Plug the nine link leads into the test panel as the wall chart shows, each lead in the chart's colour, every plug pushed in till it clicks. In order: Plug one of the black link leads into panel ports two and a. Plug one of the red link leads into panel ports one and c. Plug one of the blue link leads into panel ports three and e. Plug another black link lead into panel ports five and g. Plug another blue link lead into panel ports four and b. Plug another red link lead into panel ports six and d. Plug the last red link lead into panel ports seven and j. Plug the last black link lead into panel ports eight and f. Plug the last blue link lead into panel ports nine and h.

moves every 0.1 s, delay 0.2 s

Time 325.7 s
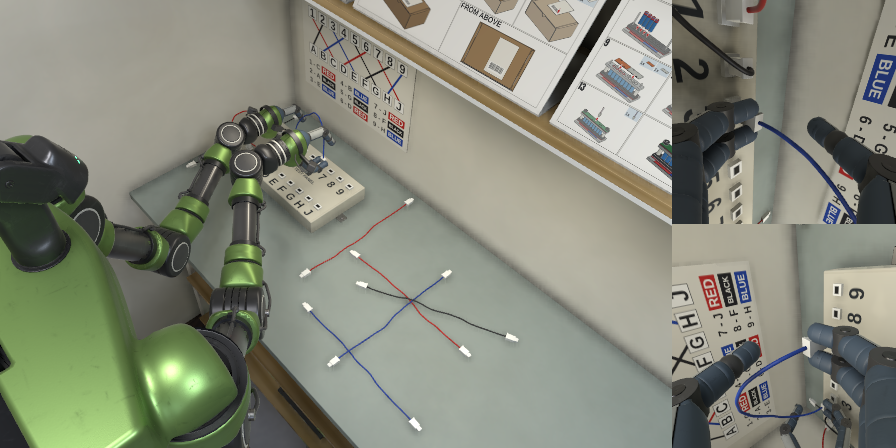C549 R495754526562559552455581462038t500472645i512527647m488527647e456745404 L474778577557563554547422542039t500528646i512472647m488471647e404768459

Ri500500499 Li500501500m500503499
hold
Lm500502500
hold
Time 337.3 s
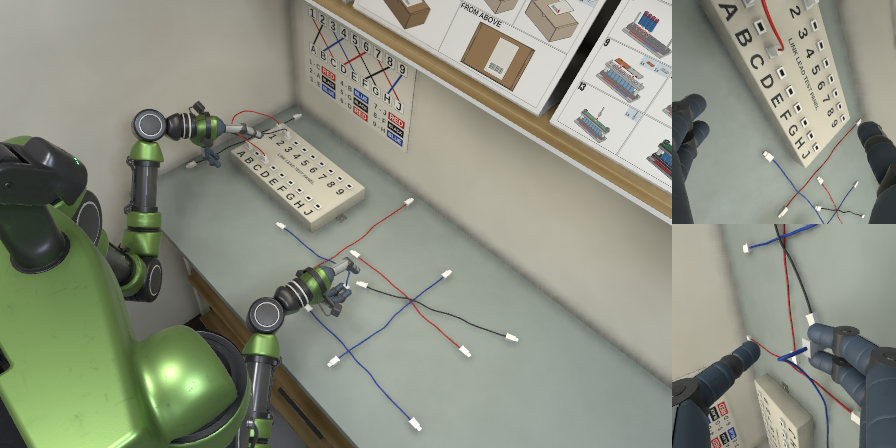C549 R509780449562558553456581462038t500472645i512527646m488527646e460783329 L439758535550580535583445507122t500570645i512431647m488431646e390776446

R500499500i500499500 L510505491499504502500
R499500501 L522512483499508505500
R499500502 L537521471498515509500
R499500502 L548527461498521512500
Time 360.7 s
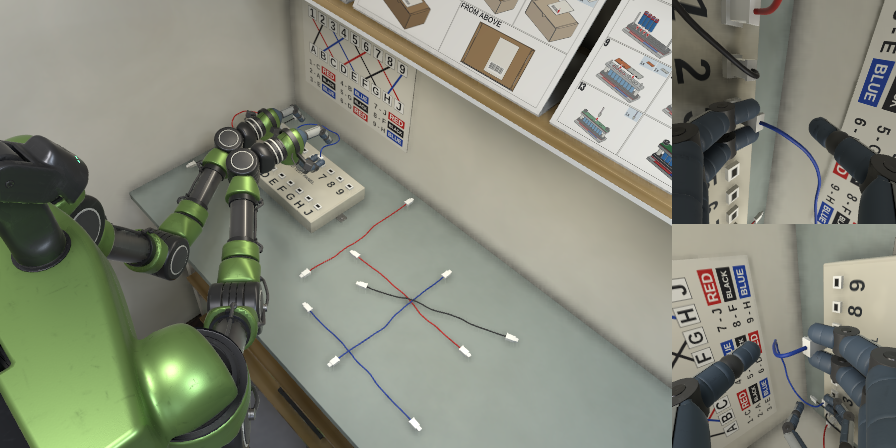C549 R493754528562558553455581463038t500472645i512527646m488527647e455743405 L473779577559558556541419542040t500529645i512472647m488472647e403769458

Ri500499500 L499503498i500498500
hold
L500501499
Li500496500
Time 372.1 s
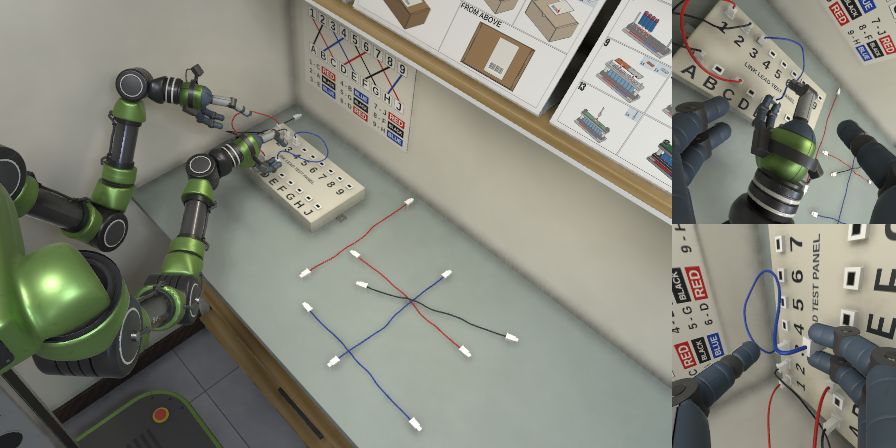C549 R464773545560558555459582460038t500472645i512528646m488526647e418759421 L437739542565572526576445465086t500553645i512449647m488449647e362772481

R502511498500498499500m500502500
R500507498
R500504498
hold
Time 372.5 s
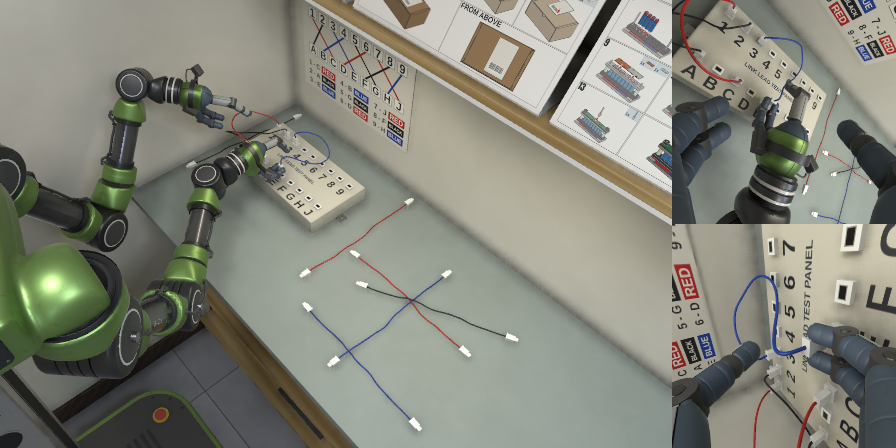C549 R465778545560557557462582458037t500472645i512527647m488526646e419761419 L437739542565572526576445465086t500553645i512449647m488449647e362772481

Rm500502500
R500499499
hold
hold
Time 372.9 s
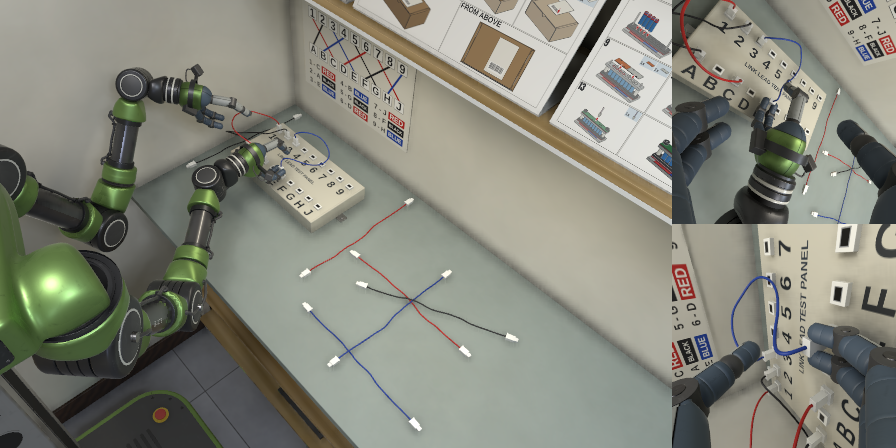C549 R465779545559557557462582458038t500472645i512527647m488527646e419761419 L437739542565572526576445465086t500553645i512449647m488449647e362772481

Rm500502501
hold
hold
R499500499
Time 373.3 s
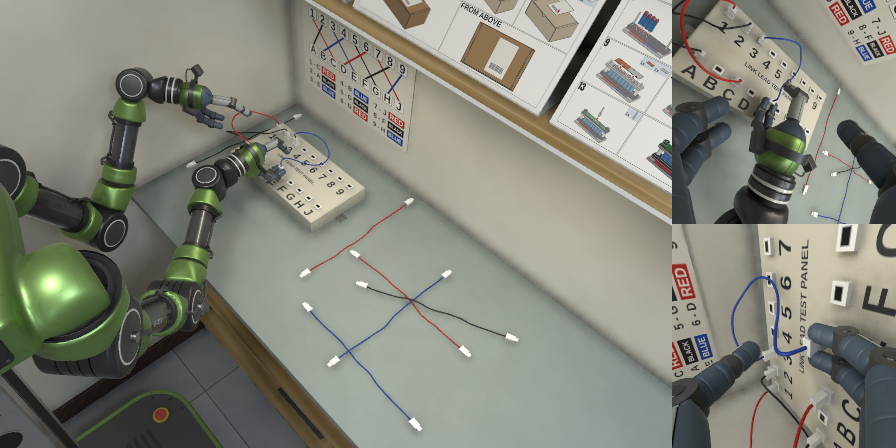C549 R465779545559557557462582458038t500472645i512527647m488527646e419761419 L437739542565572526576445465086t500553645i512449647m488449647e362772481

Ri500498500
R499501499
R500502499
R500503499
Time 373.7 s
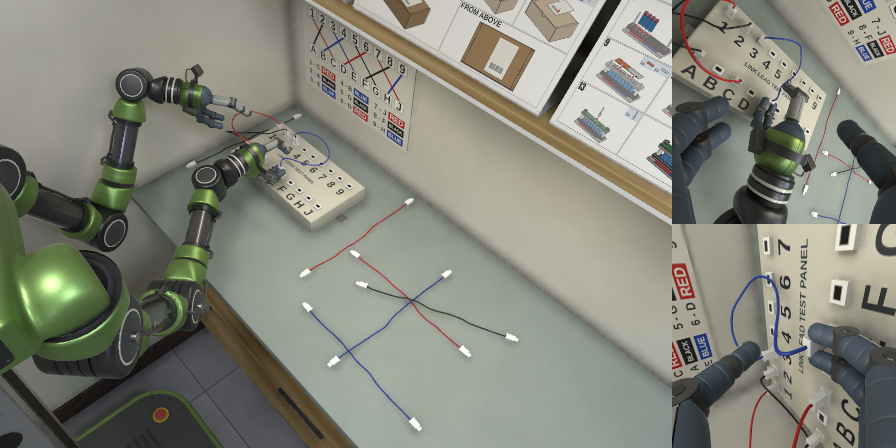C549 R465779545559557557462582458038t500472645i512527647m488527647e419761419 L437739542565572526576445465086t500553645i512449647m488449647e362772481

R500504499
R500504498
R500504498
R500503498m500502500
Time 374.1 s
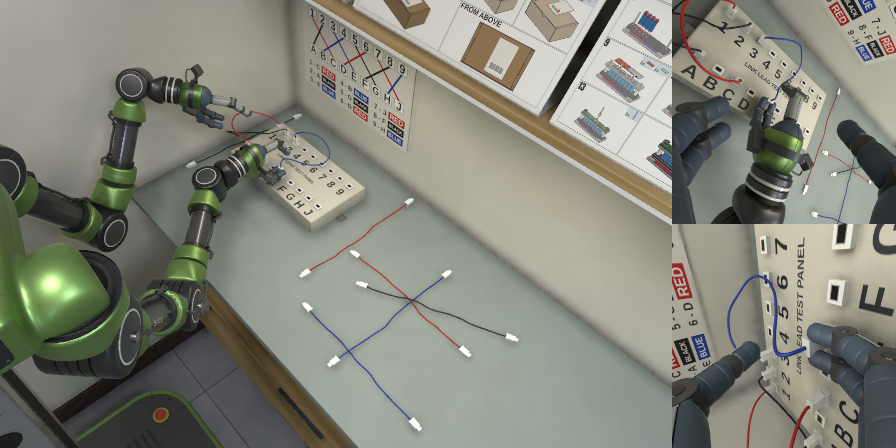C549 R465780545559557557462582458037t500472645i512526647m488527647e419761419 L437739542565572526576445465086t500553645i512449647m488449647e362772481

hold
Ri500501500
Ri500502500
Ri500503500m500504501
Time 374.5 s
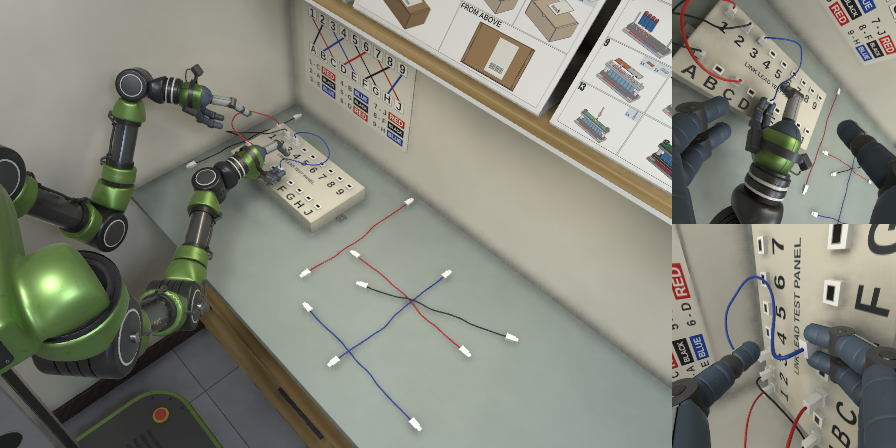C549 R465781545559557557462582458036t500472645i512524646m488525646e419761419 L437739542565572526576445465086t500553645i512449647m488449647e362772481

Rt500508500
Rt500521498
Rt500523496
Rt500524494
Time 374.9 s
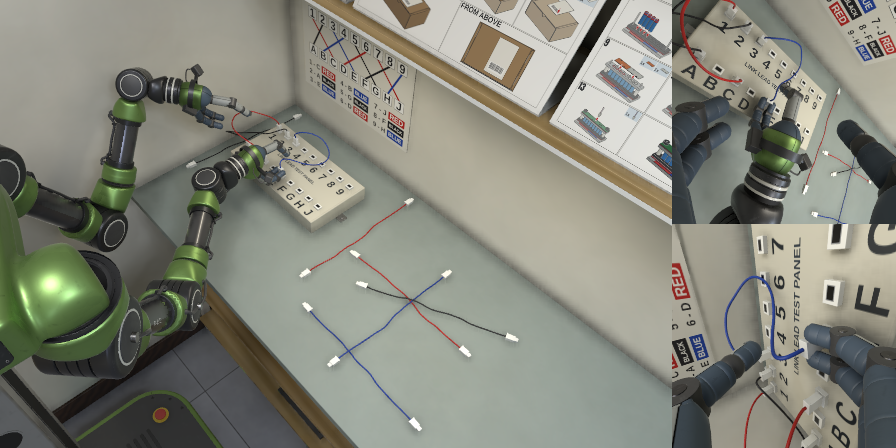C549 R465781545559557557462582458032t500475645i512524646m488526646e419761419 L437739542565572526576445465086t500553645i512449647m488449647e362772481

Rt500518493
hold
Ri500500501
hold
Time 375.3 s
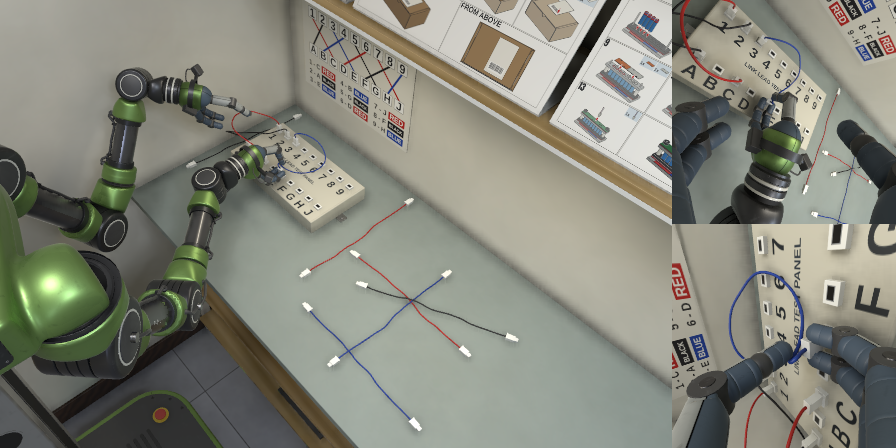C549 R465781545559557557462582458008t500500640i512526646m488526646e419761419 L437739542565572526576445465086t500553645i512449647m488449647e362772481

hold
hold
R501504499
R501506499
R501508498
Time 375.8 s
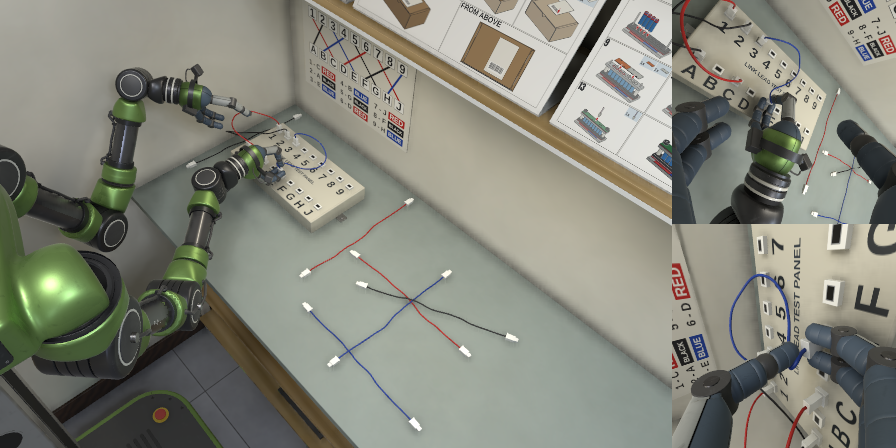C549 R465781545559557557462582458006t500503639i512525646m488526646e419761419 L437739542565572526576445465086t500553645i512449647m488449647e362772481

R502510498
R502512498
R502514498
hold
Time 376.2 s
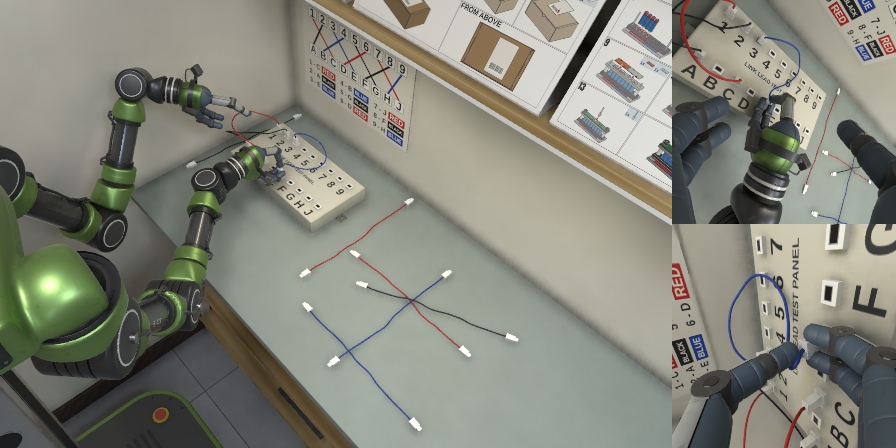C549 R465781545559556557462583458004t500503639i512524646m488525646e419761419 L437739542565572526575445465086t500553645i512449647m488449647e362772481

hold
hold
hold
hold
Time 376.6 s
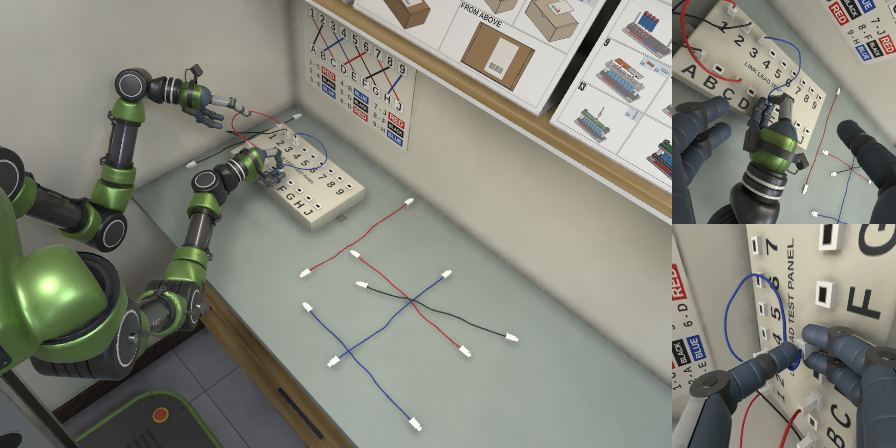C549 R465783545559556557462582458003t500502639i512523646m488522646e419761419 L437739542565572526575445465086t500553645i512449647m488449647e362772481

hold
R502502499t500466507i500502501m500503501
R502499499t500451505i500512501m500513501
R501497498t500439501i500524501m500525501
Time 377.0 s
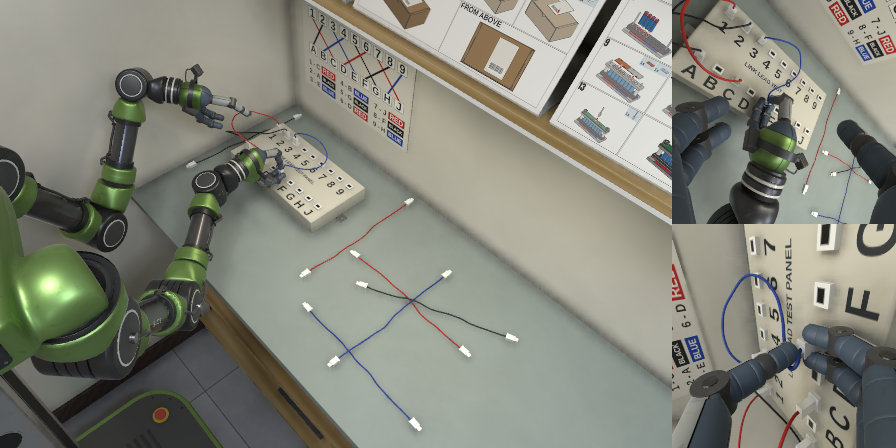C549 R465783545559556557462582458003t500502639i512523646m488522646e419761419 L437739542565572526576445465086t500553645i512449647m488449647e362772481

R500497497t500459498i500537500m500538500
R498499495t500485500i500539498m500540498
R496501494t500502501i500536496m500537496
R497504494t500507502i500532495m500533495
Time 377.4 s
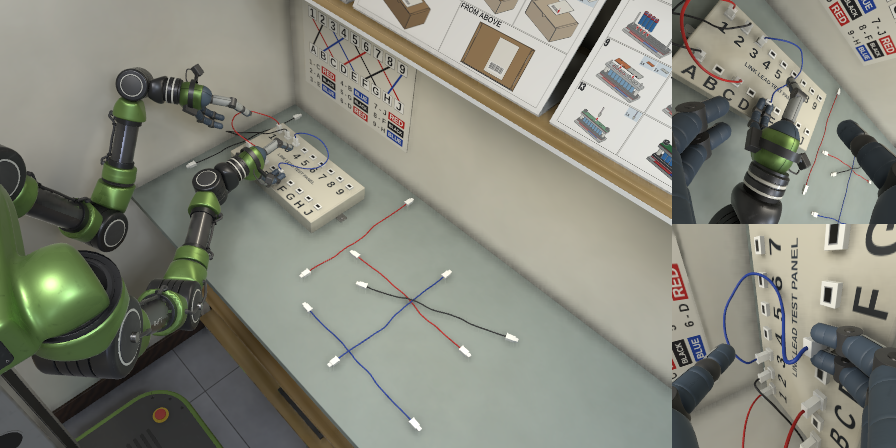C549 R465782545559556557462583458071t500445644i512533646m488533646e420761419 L437739542565572526576445465086t500553645i512449647m488449647e362772481

R497503495i500521496m500523496
R496502494i500519497
R496498494
R496491494i500516498
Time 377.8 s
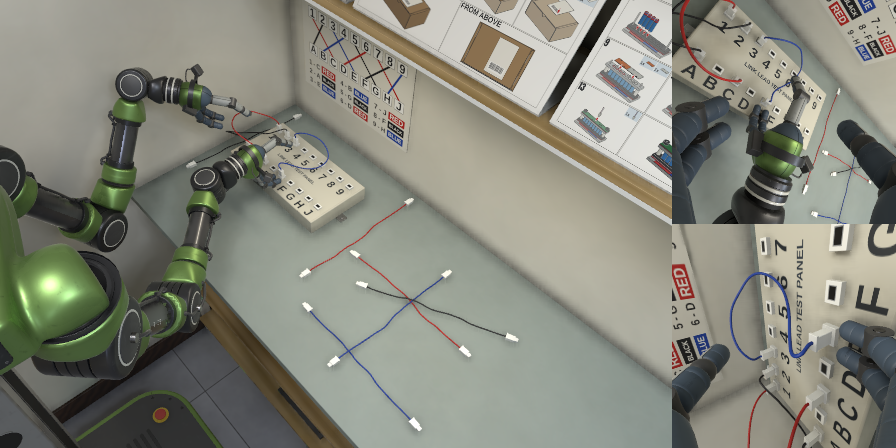C549 R465779544560556558462583459087t500447645i512552646m488551646e419762418 L437739542565572526576445465086t500553645i512449647m488449647e362772481

R497484495i500513498m500515498
R498478496i500508499m500510499
R499474497i500500501m500503500
R499479498i500488502m500489502
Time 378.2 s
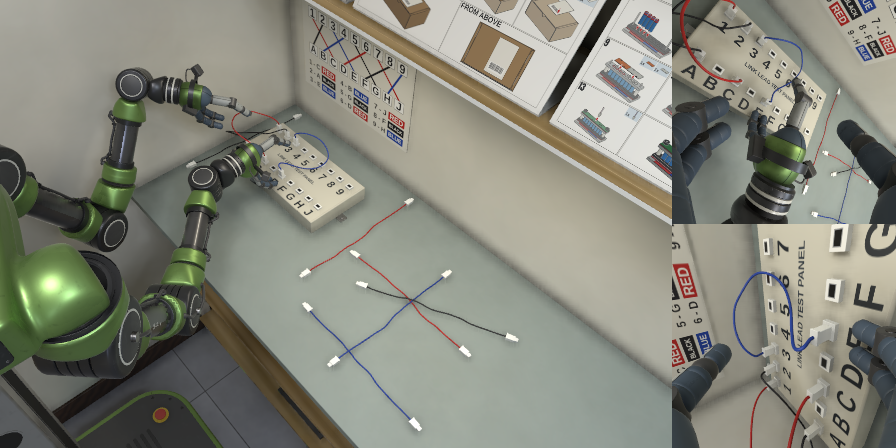C549 R463777543559557557462582458098t500448646i512563645m488563644e419763417 L437739542565572526576445465086t500553645i512449647m488449647e362772481

Ri500486502m500485503
R500495499i500488501m500486502
hold
hold
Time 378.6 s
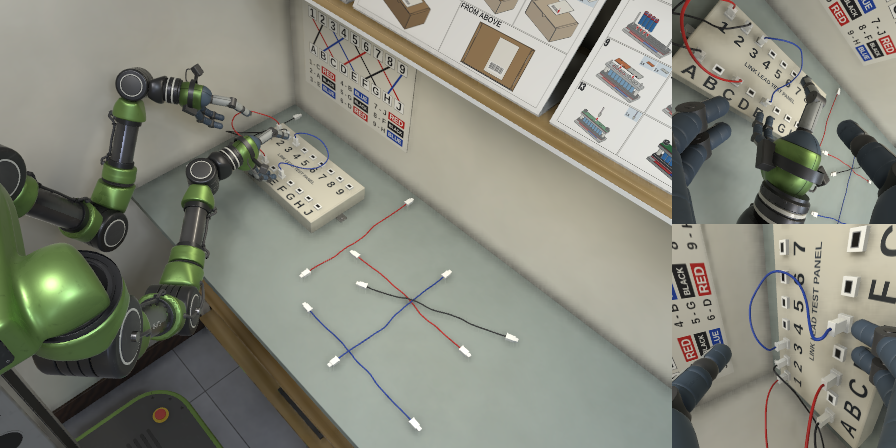C549 R463771543559557557462582458093t500448646i512558646m488559645e418763417 L437739542565572526576445465086t500553645i512449647m488449647e362772481

hold
R500499498 B500498500
B501491500
B503480500
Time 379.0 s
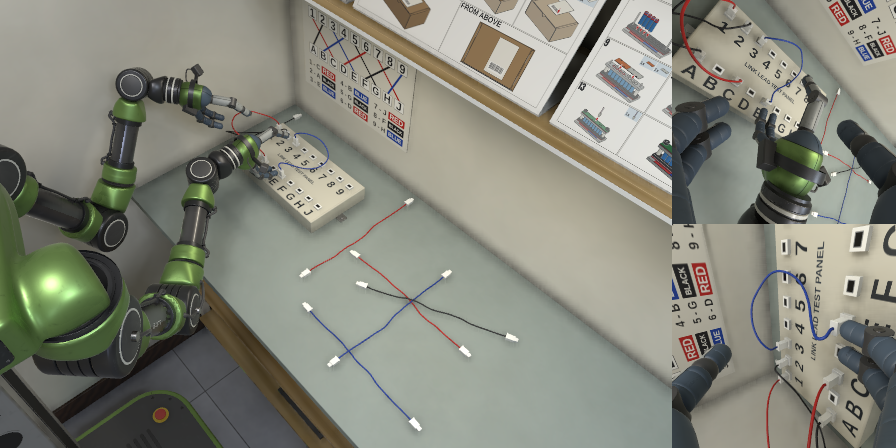C549 R463770543559557557462582458087t500448646i512552646m488552646e419763417 L437739542565572526576445465086t500553645i512449647m488449647e362772481

B505468500
B506458500
B507450500
B508443500
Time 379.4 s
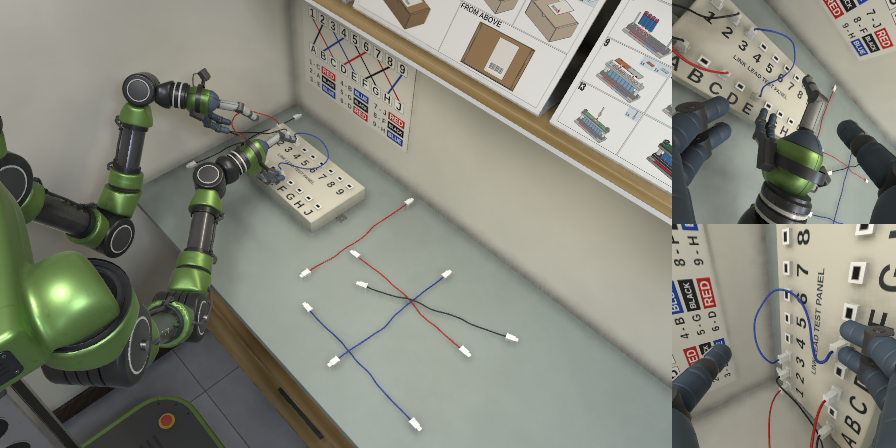C549 R470770537560557557462582458087t500448646i512552646m488552646e424763412 L444739536565572526575444465086t500553645i512449647m488449647e367772476

B509437499
B509433499
B510431500
B510431500
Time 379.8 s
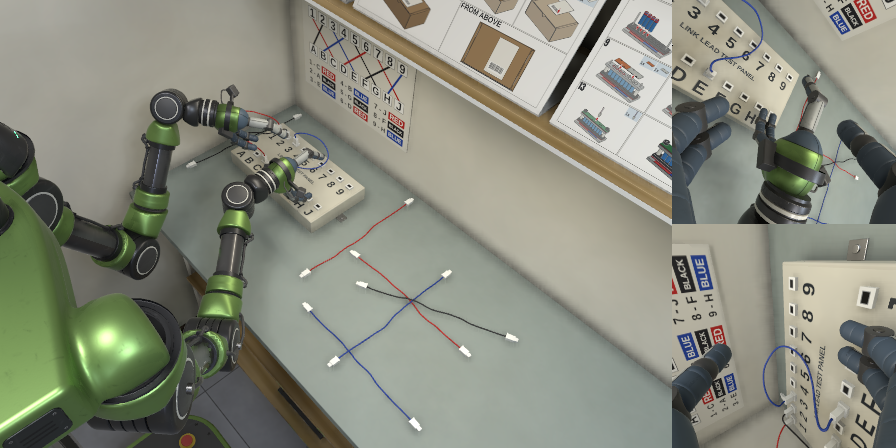C549 R489770520560557557462582458087t500448646i512552646m488552646e442763397 L463739520565572526575445465086t500553645i512449647m488449647e385772461

B510432500
B509435499
B508440500
B507447500
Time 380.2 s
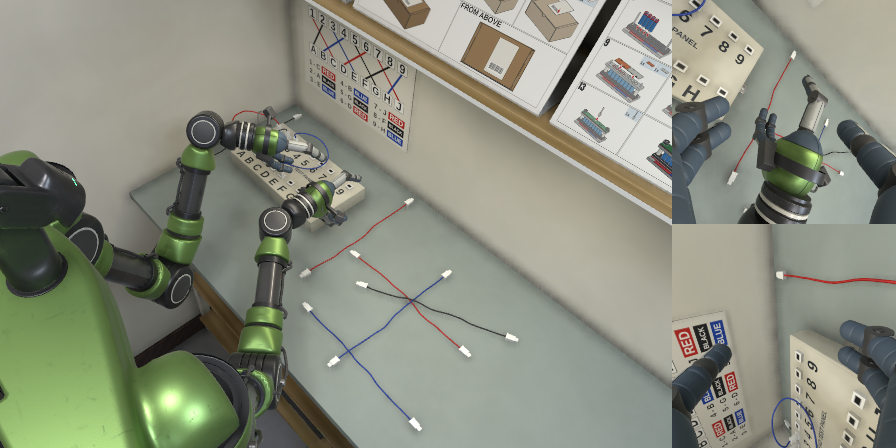C549 R512770501559557557462582458087t500448646i512552646m488552646e464763378 L486739501565572526576445465086t500553645i512449647m488449647e407772442

B506455500
B505464499
B504474499
B502485500
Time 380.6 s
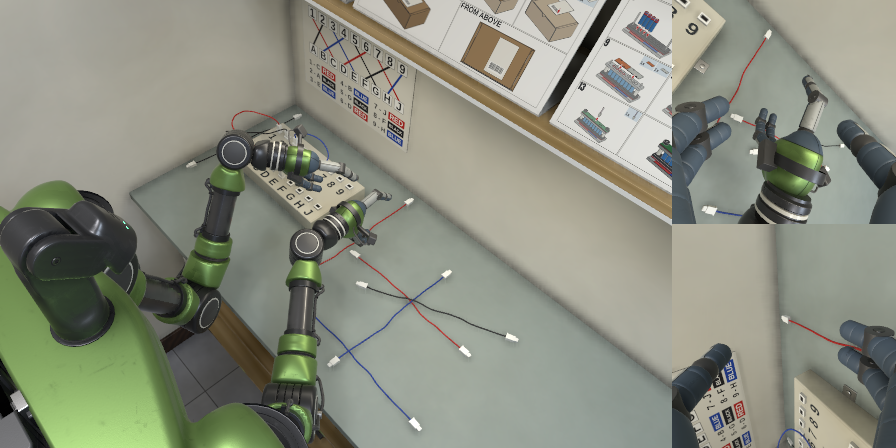C549 R528770487559557557462582458087t500448646i512552646m488552646e481763363 L502739486565572526576445465086t500553645i512449647m488449647e425772427

hold
hold
hold
hold
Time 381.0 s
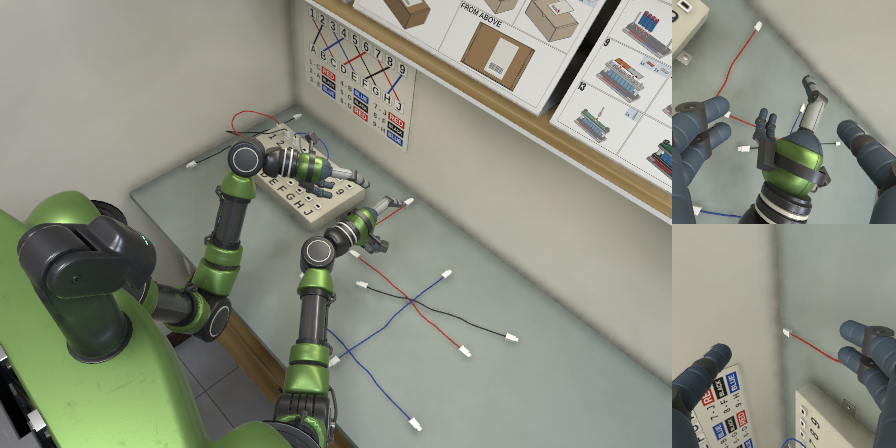C549 R532770483559557557462582458087t500448646i512552646m488552646e487763358 L506739483565572526576445465086t500553645i512449647m488449647e430772422

hold
hold
hold
hold
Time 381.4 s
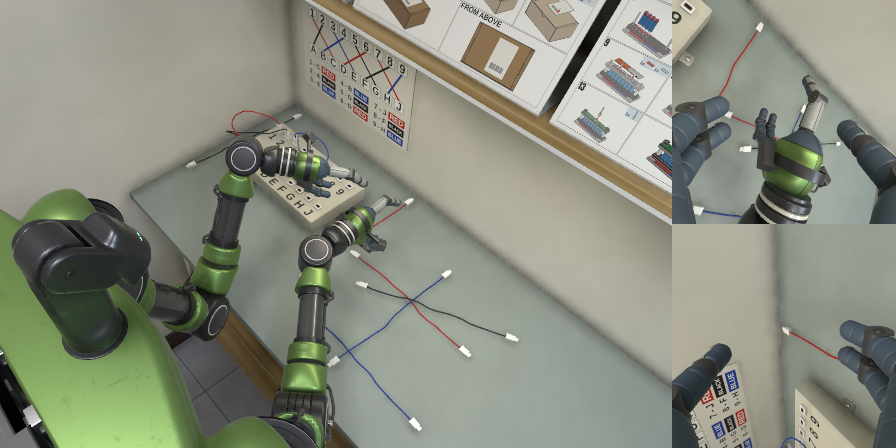C549 R532770484560557557462582458087t500448646i512552646m488552646e487763359 L506739483565572526575445465086t500553645i512449647m488449647e430772422

hold
hold
hold
R500492494506497501500t500498500i500502500m500502500 L503504495499500501500t500502500i500498500m500498500
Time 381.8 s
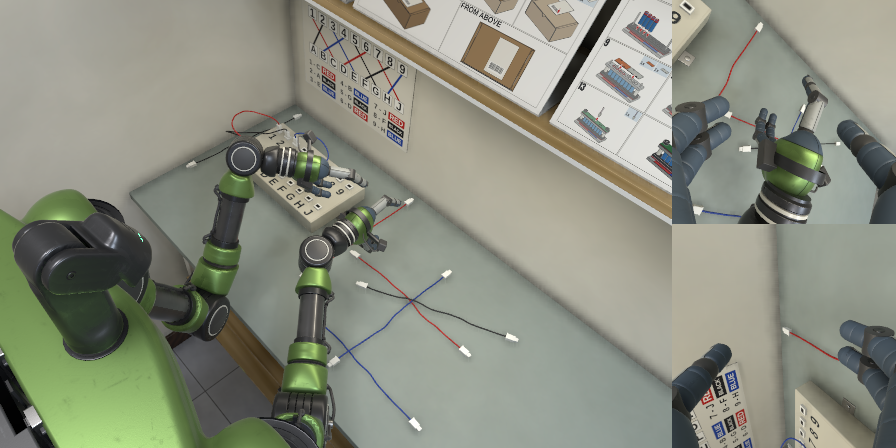C549 R532770484560557557462582458087t500448646i512552646m488552646e487763358 L506739483565572526575445465086t500553645i512449647m488449647e430772422

R501485489512493502500t500489500i500510500m500510500 L506509492499501502500t500510500i500490500m500489500
R505478480520487503500t500482500i500517500m500517500 L511516487497502504500t500517500i500482500m500482500
R509473474524481504500i500515500 L515521483496503506500t500515500
R514474470520477500500i500509500 L518526480495503507500
R518477470513475496500 L519527478496504508500
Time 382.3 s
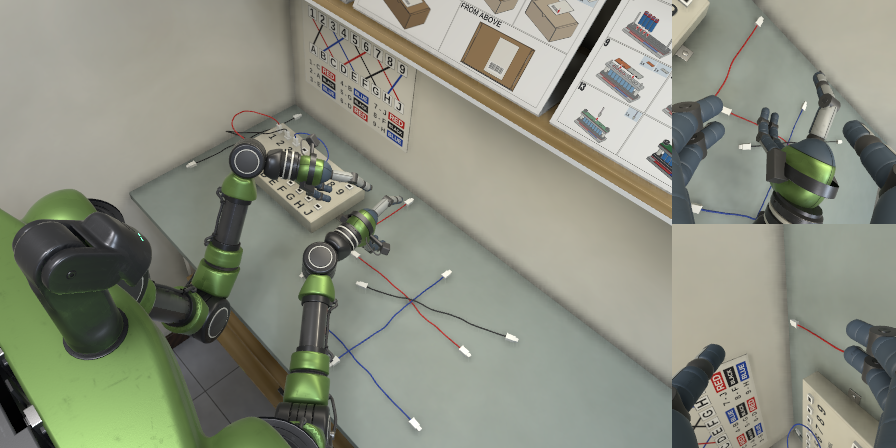C549 R532767482555551566463586464104t500439646i512560646m488560647e488767353 L507742482564573524576446465104t500561645i512440647m488440647e431773421

R519484473506476491500 L518526479496503507500
R519488475503479489500 L516524481496503507500
R520492476500480487500 L515522482496503507500
R522496475497479487500 L516522482497503508500
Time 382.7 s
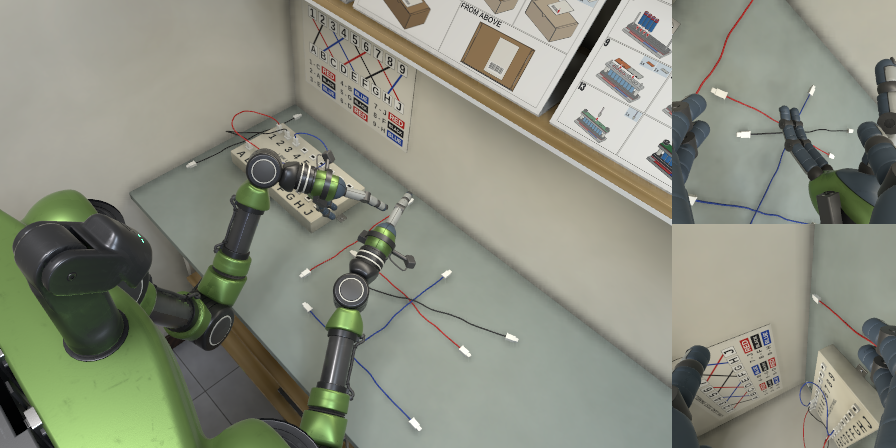C549 R537759473535537586473592472122t500430645i512569646m488568646e493774338 L513751475558579518579450464122t500570645i512431647m488431647e433774418

R525499474495478486500 L517523481497503508500
R526503473493478485500 L518523480497503509500
R526507474491478483500 L517524481497503509500
R525510475489477481500 L516524482497504509500
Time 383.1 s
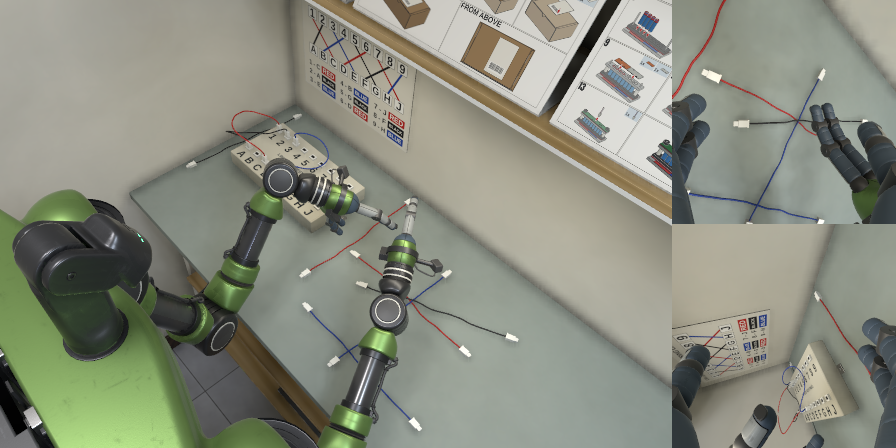C549 R544758466520535592494594466122t500430645i512569646m488568646e498776332 L519759470552585513582455464122t500570645i512431647m488431647e435774415

R523514476485477479500 L515524483497503509500
R521518478483478477500 L515523484497503509500
R519521480480479477500 L514523485497502509500
R517524481478479477500 L513522486497502509500
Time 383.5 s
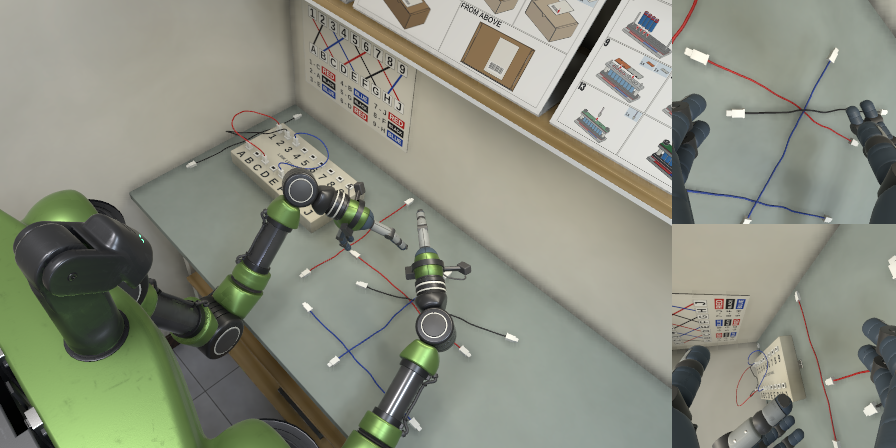C549 R552761458505543590522588457122t500430645i512569646m488568646e505775332 L524767464543590508585463462122t500570645i512431647m488431647e438774414

R516525483476479478500 L511522487497502509500
R515527484475479479500 L510521488497502509500
R514528485473480482500 L509521489497502508500
R514529486471480484500 L509521491497502508500
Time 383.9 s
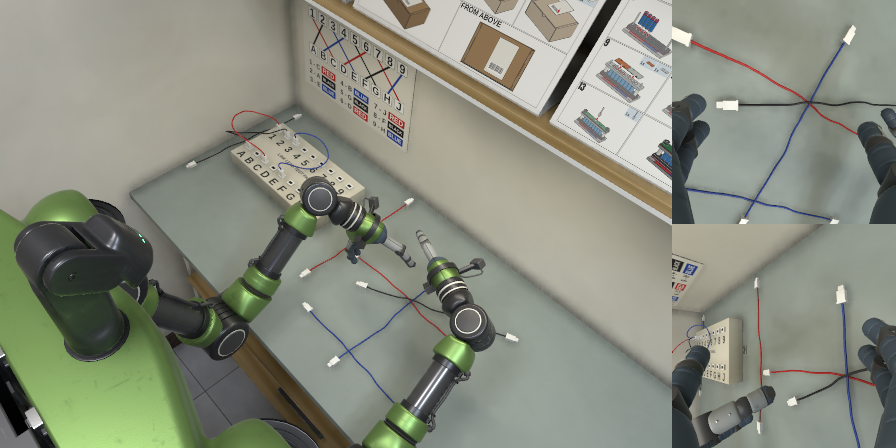C549 R558769452498562579554567449122t500430645i512569646m488568646e514770336 L528775459534594504587470461122t500570645i512431647m488431647e441773413

R513529487470480488500 L508521492497502508500
R511529489469480491500 L506521493497501509500
R509527490468482496500 L505520494497501508500
R506522492468483500500 L503518496497500507500
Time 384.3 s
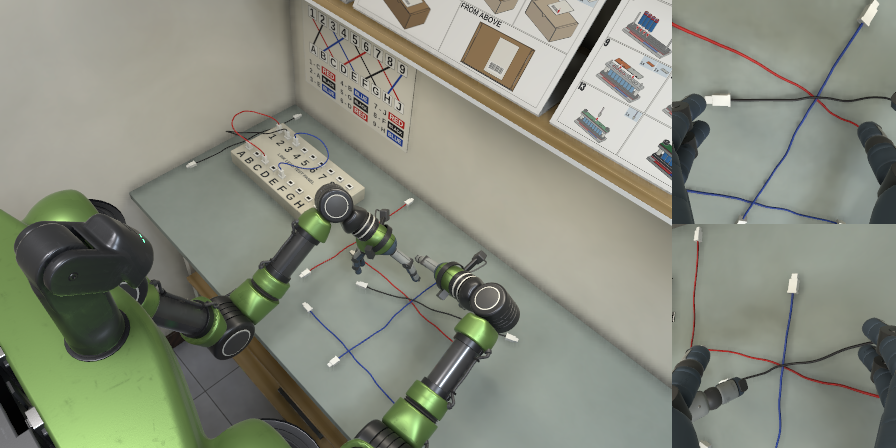C549 R563779447497583556576538448122t500430645i512569646m488568646e522762344 L531782456525597500589477460122t500570645i512431647m488431647e444772413

R502516492471486503500 L502516497498500506500
R497510491475488504500 L501513498498500505500
R495506491482491503500 L501509498499500504500
R494502492 L501504500
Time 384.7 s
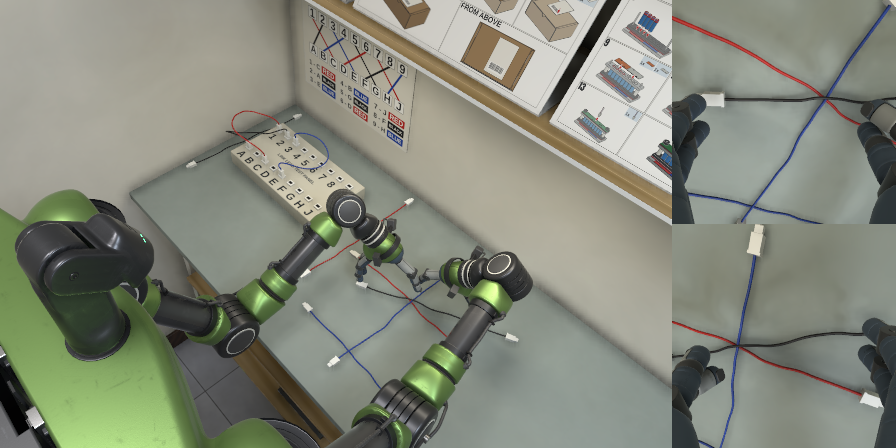C549 R566788444491597523587518454122t500430646i512569646m488568646e531747357 L533789455516599496590484460122t500570645i512431647m488431647e446771413

R495501494 Lt500502500
Rt500496498
R496500496500497501500t500495498 Lt500502500
Rt500494497
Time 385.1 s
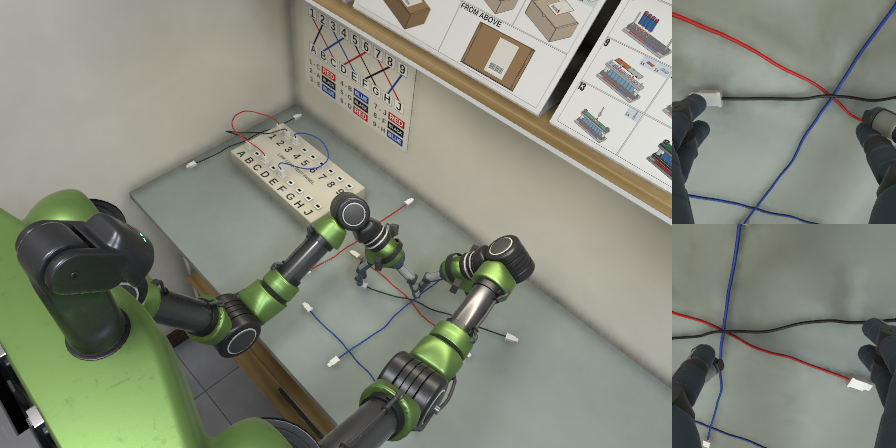C549 R565790442488599506589513457118t500433647i512569646m488568646e533739363 L532791453513599495590486458121t500569646i512431647m488431647e447770413

Rt500493497 Lt500502499
Rt500492497
Rt500491497 L502500503
L506504504499495501500
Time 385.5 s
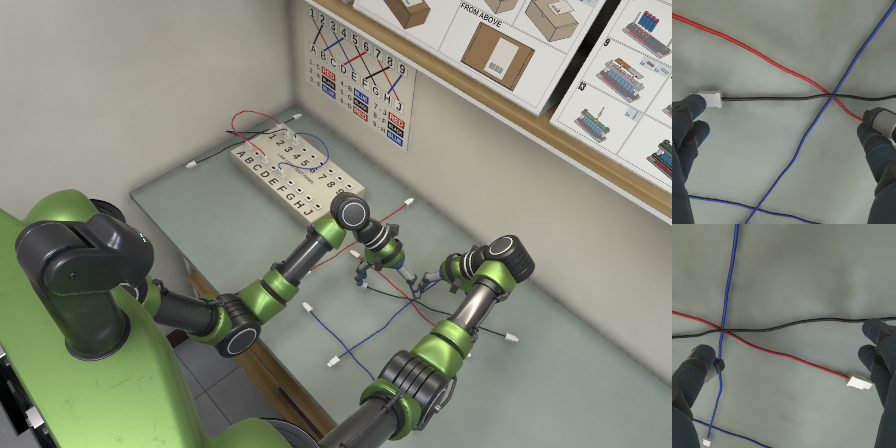C549 R565790442488599505589513456118t500433646i512569646m488568646e533738363 L532791454513599495589486458122t500570646i512431647m488431647e447770413

Rt500491497 L511507505499494501500
Rt500490497 L511508506
Rt500488496 L508508506t500503499
Rt500485495 L505508506
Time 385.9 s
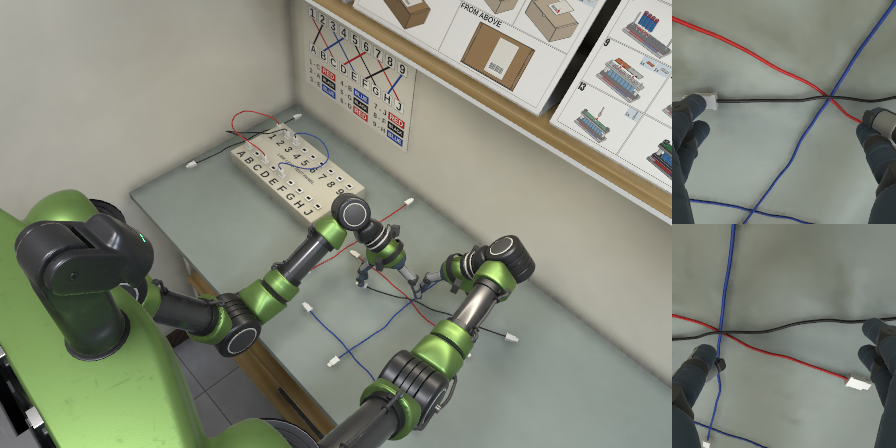C549 R566790442489599506589513455116t500436647i512569646m488568646e534738363 L534792453514599494589485458121t500569646i512431647m488431647e447770413

Rt500482494 L504508505
Rt500481493 L503508505t500504499
Rt500479492 L503509505
Rt500478491 L503511505
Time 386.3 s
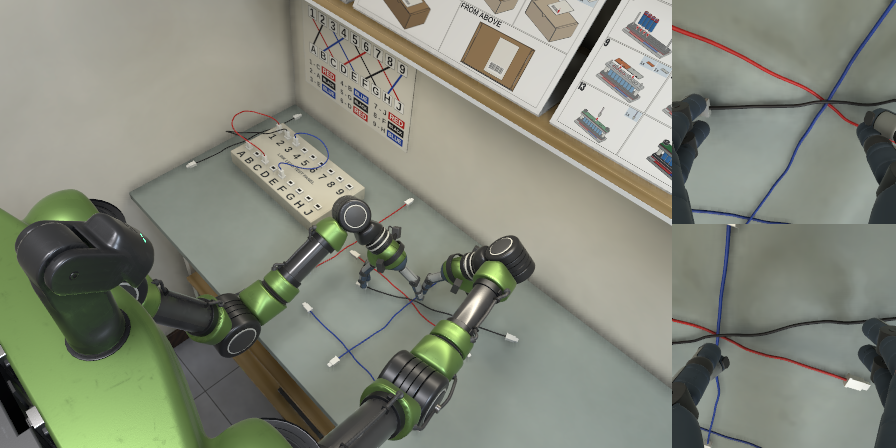C549 R566791442489599505588512454114t500438648i512569646m488568646e534738363 L535794454516599493589483457121t500569646i512431647m488431647e447770413

R491496497t500476490 L503512505
Rt500475489 L503511504
Rt500474488 L503512503t500506498
Rt500473487 L502515503t500507498
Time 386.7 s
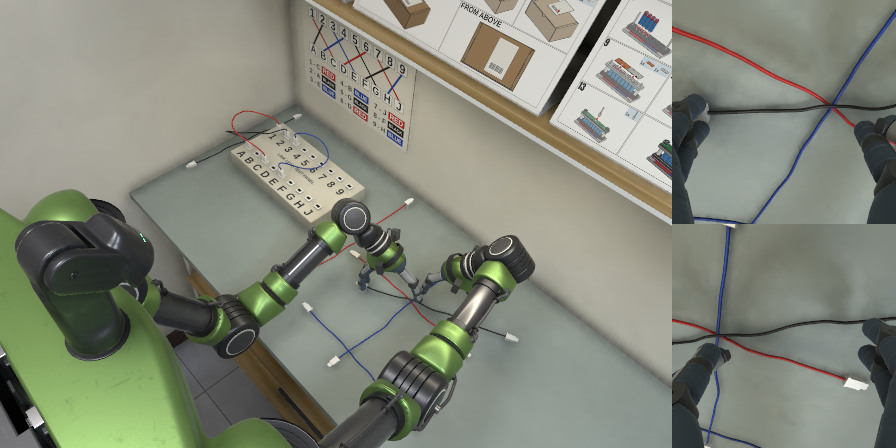C549 R567790442490599505588511454114t500437648i512569646m488568646e533738363 L534796454516599494589483458120t500568646i512431647m488431647e446771413

Rt500472487 L502517503t500507497
Rt500474487 L502518502t500510496
Rt500475488 L502520502t500511495
Rt500475488 L501521502t500512496
